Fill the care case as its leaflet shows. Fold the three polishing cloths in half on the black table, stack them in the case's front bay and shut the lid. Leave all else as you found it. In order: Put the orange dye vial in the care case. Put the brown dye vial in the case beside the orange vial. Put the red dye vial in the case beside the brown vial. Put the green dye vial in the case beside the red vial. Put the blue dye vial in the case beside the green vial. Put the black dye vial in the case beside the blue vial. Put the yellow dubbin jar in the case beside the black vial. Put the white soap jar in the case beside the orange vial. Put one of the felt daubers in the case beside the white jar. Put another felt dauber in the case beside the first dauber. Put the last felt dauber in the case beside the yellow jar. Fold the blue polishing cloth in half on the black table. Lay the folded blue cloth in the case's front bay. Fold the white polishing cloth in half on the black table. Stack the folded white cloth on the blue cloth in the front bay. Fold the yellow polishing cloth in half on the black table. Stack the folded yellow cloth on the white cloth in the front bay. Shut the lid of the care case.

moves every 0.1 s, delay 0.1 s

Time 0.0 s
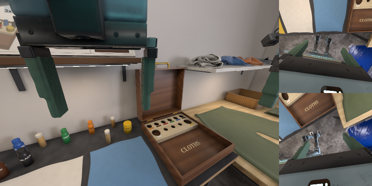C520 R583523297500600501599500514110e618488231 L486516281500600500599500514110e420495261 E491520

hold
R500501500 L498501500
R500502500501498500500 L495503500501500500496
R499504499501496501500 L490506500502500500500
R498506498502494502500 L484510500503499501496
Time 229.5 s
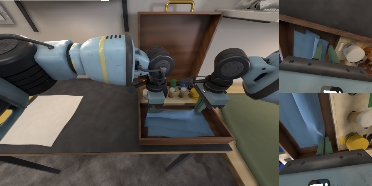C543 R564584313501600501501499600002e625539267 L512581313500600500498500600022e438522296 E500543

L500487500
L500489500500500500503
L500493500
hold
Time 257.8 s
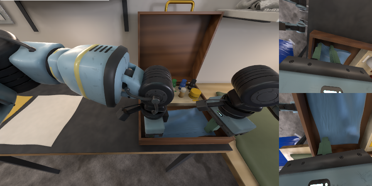C543 R565586291501600501486499599000e633541257 L509585291500600501498499600027e433520295 E500543

hold
L499502498
hold
hold
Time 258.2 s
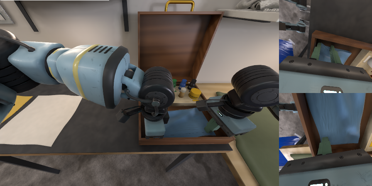C543 R565586291501600501486499599000e633541257 L509585290501600501498499600030e432520295 E500543

hold
R500498500 L500499499
R500494500499501500510 L500495500499501501500
R499487501500503500507 L500488502
R498482503500504500511 L499482504500500501504
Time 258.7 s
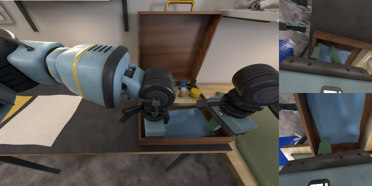C543 R565584291501600500487500599008e633540257 L509584290500600500499500600031e432519295 E500543

R495477508500505500500e495488508 L497478509
R492475514500506500517e491486513 L495476515500500500506
R488477517500505500500 L491477518
R486481517500504500505 L489481518
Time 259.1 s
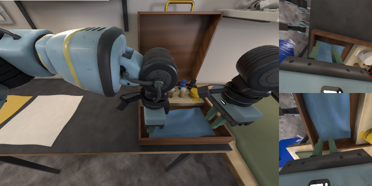C543 R562574295501600500495500600023e628534263 L507574294500600501499499600037e430515293 E500543

R485486516500503500500 L488486517e490492496
R486490514500503500500 L488489515500500500503e490495497
R489494510 L491493510e493497498
R493497506500501500500 L494496506e495499499
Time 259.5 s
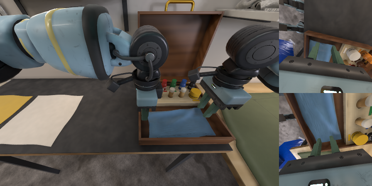C543 R556568302501600500500500600028e622532270 L502568301500600500499500600040e425513292 E500543

R497499502
R499500500500500500503 L499500501
R500500500
hold
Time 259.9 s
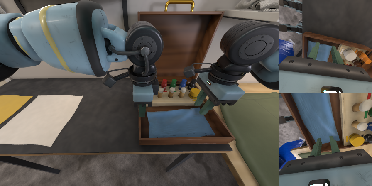C543 R555568303501600500500500600031e622531271 L501567302500600500499500600040e425513292 E500543

hold
hold
R496500500 L497500500
R491499501500500500503 L492499501
R482499502 L483498502
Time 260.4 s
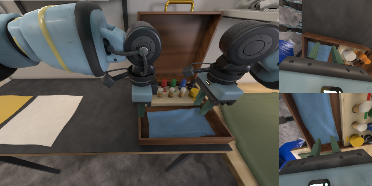C543 R553567303501600500500500600034e620531272 L499567302500600500499500600040e423513292 E500543

R475498503501501500504 L476498503500500500503
R467498504 L469498505
R462498505500500501504e470491521 L464498505
R460498505 L462498505
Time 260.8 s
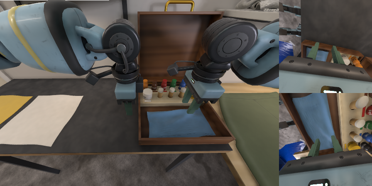C543 R539567305500600500501500600042e610529280 L486566304500600500499500600043e411514289 E500543

R460498504501500500503 L462498505
R459500504 L462499505500500500500
R459500504 L462500504500500500503
R460501504 L462501504e470503483
